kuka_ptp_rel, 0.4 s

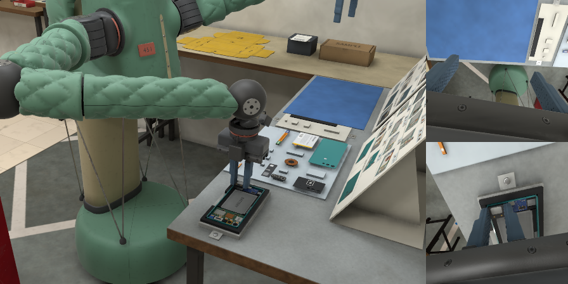R joints 98 59 -99 108 -87 86 -51, 746 -340 34, 0 0 -100, 99 17 0, 22. L joints 119 56 -95 106 -69 104 -128, 694 315 317, 0 0 -100, 0 -100 0, 110. Torso joints 489. Camera 1212 -1102 600, -52 72 -46, 80 60 3

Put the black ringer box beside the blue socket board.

R: PTP_REL {A1 -0.10, A2 0.02, A3 0.00, A4 -0.04, A5 -0.01, A6 -0.04, A7 -0.05}
R: GRIP(36.7)
